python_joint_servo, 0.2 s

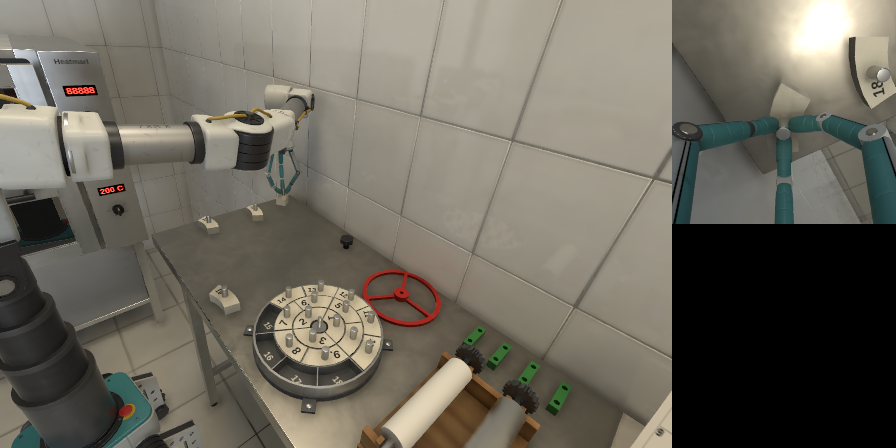R joints 84 19 -75 50 -105 93 100, 705 -91 71, 4 0 -100, -35 94 -2, 9, tips 0 -12 199, 10 6 199, -8 5 199. Torso joints 371. Base. Camera 6 -819 543, 70 50 -51, 61 -79 7
arm.servo_j([1.463, 0.327, -1.317, 0.880, -1.831, 1.616, 1.745])
arm.gripper.move(0.009)
arm.move_thumb(0.000, -0.012, 0.199)
arm.move_index(0.010, 0.006, 0.199)
arm.move_middle(-0.008, 0.005, 0.199)
torso.move(0.371)
base.move(0.000, 0.000, 0.000)

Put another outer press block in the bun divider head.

arm.servo_j([1.507, 0.430, -1.304, 1.039, -1.786, 1.690, 1.622])
arm.gripper.move(0.000)
arm.move_thumb(0.000, -0.005, 0.197)
arm.move_index(0.000, 0.000, 0.195)
arm.move_middle(0.001, -0.001, 0.195)
